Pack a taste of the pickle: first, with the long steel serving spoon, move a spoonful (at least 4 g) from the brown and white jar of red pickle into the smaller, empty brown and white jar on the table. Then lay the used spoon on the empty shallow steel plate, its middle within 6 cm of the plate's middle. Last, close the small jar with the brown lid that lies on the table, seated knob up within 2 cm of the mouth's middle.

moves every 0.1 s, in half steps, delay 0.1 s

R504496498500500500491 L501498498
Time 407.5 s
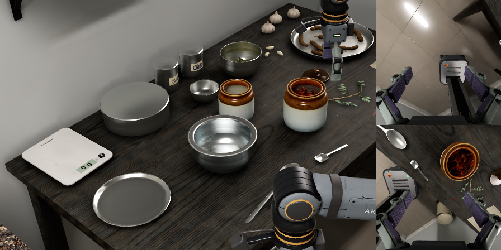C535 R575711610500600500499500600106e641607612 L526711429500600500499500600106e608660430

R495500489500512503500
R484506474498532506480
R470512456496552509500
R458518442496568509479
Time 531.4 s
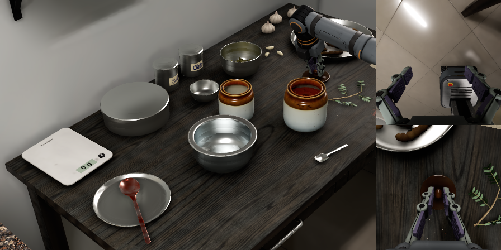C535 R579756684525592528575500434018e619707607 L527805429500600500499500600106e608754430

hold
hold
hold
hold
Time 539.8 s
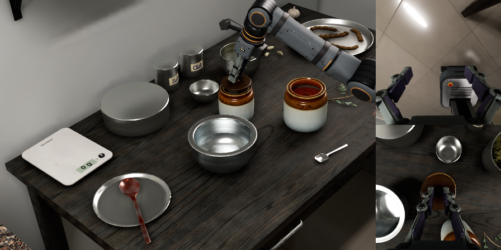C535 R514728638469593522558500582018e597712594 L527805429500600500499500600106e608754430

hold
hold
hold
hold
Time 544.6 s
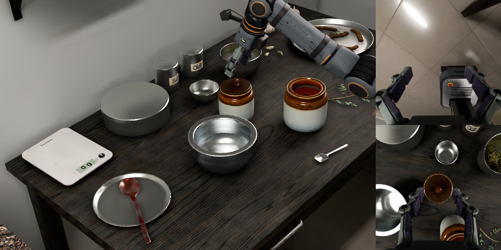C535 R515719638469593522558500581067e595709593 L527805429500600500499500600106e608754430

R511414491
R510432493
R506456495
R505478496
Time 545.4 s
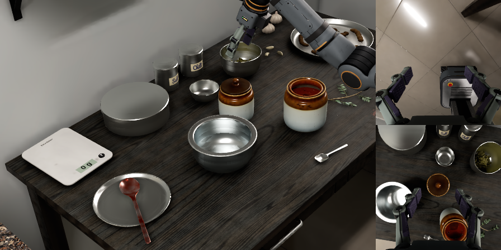C535 R516705637469593522558500581074e590701592 L527805429500600500499500600106e608754430

hold
hold
hold
hold
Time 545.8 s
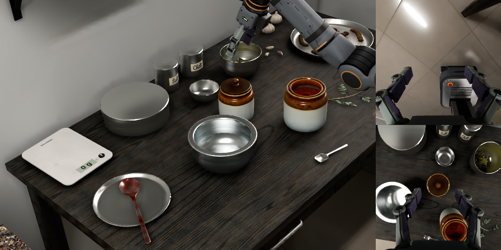C535 R516705637469593522558500581074e590701592 L527805429500600500499500600106e608754430

hold
hold
hold
hold
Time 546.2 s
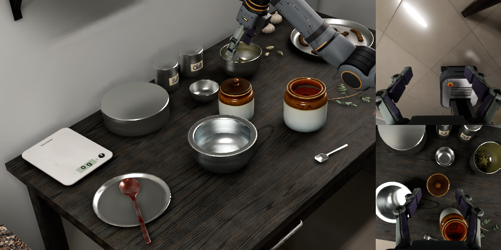C535 R516705637469593522558500581074e590701592 L527805429500600500499500600106e608754430

hold
hold
hold
hold
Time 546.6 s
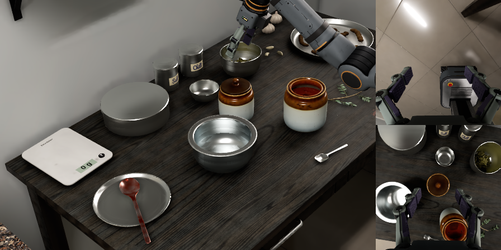C535 R516705637469593522558500581074e590701592 L527805429500600500499500600106e608754430

hold
hold
hold
hold
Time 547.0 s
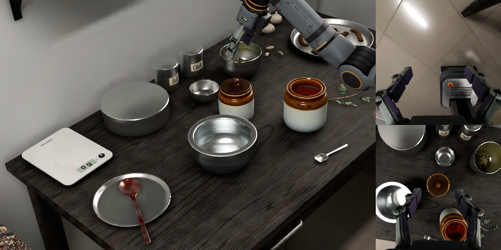C535 R516705637469593522558500581074e590701592 L527805429500600500499500600106e608754430

hold
hold
hold
hold
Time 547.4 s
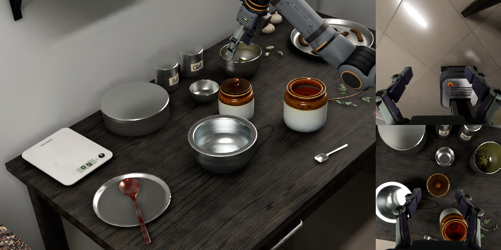C535 R516705637469593522558500581074e590701592 L527805429500600500499500600106e608754430

hold
hold
hold
hold
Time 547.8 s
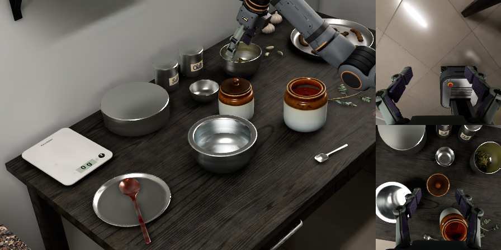C535 R516705637469593522558500581074e590701592 L527805429500600500499500600106e608754430

hold
hold
hold
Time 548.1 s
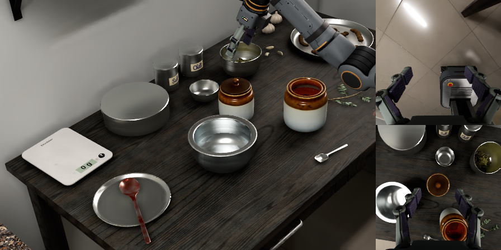C535 R516705637469593522558500581074e590701592 L527805429500600500499500600106e608754430

hold
hold
hold
hold
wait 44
done
